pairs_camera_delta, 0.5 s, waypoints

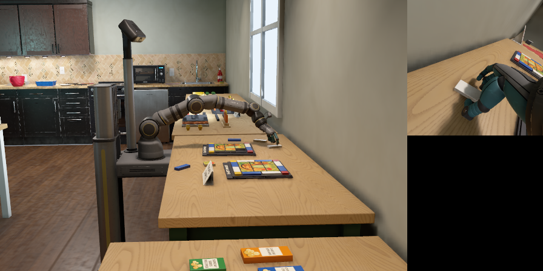R 371 43 2156, 37 89 28, 28 18 -94, 33, tips 13 8 92, 13 71 93, 5 36 62. Base. Camera 476, -1 -98 -19

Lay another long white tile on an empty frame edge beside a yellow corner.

position x=+1 y=+8 z=+1 rotation rx=+0.0 ry=+0.0 rz=-0.1 grip=-9 thumb thumb_x=+1 thumb_y=+5 thumb_z=-2 index index_x=+1 index_y=-10 index_z=-2 middle middle_x=+0 middle_y=+0 middle_z=+0 | base forward=+0 left=+0 turn_left=+0.0
